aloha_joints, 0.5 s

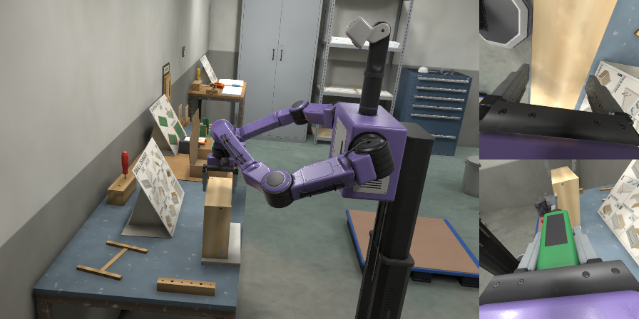R joints 75 64 72 55 139 113 -158, 500 -375 204, 0 97 -23, 100 0 0, 46. L joints 66 10 118 79 10 136 100, 530 5 228, 0 0 -100, 100 4 0, 94. Torso joints 826. Base. Camera 436 1530 878, 2 -94 -33, -100 -4 7
[1.146, 0.172, 2.064, 1.382, 0.174, 2.368, 1.753, 1.00, 1.307, 1.111, 1.259, 0.964, 2.428, 1.974, -2.759, 0.49, 0.826, 0.000, 0.000, 0.000]

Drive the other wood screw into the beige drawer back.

[1.105, 0.170, 2.065, 1.378, 0.162, 2.328, 1.767, 1.00, 1.307, 1.113, 1.260, 0.967, 2.429, 1.974, -2.759, 0.38, 0.826, 0.000, 0.000, 0.000]
